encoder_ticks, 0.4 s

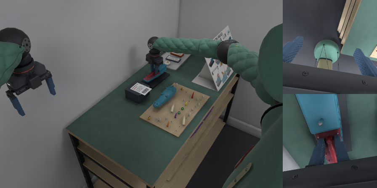R joints 66 53 -76 49 83 -75 -90, 887 -738 80, 1 0 -100, -100 9 -1, 21. L joints 101 38 -88 100 100 -97 63, 783 115 499, 0 0 -100, 0 -100 0, 110. Torso joints 769. Base. Camera 153 374 1007, 46 -60 -65, -81 -58 -4
2797,2656,1181,2606,2995,1193,1021,21,3196,2478,1051,3188,3182,944,2768,110,769,0,0,2048

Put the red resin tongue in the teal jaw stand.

2799,2656,1181,2606,2996,1188,1022,26,3195,2476,1050,3186,3182,944,2767,110,769,0,0,2048
